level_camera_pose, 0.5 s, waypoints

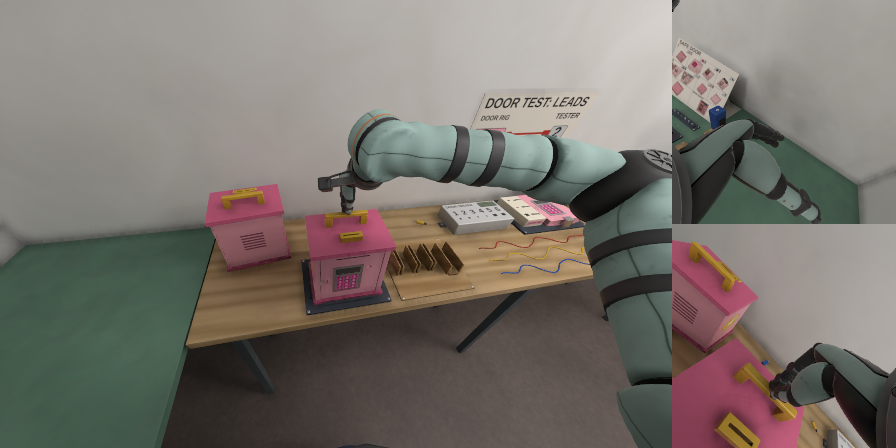R 34 294 383, 0 100 0, -18 0 98, 0, tips 12 35 105, 20 40 105, 6 42 105. L -482 118 111, -59 50 64, 55 -33 77, 81, tips 13 10 103, 18 -89 104, 3 -89 105. Base. Head -10 32. Camera 528, 2 66 75, 100 -3 0
R508574346500600500482500598000t500500500i500500500m500500500 L380530278441550564555467577081t500500500i500500500m500500500 B500500500 E500500

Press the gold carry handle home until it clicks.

R508577345499600499482501598000t502511496i499496499m499497499 L380530278441550563555467577081 B500501500
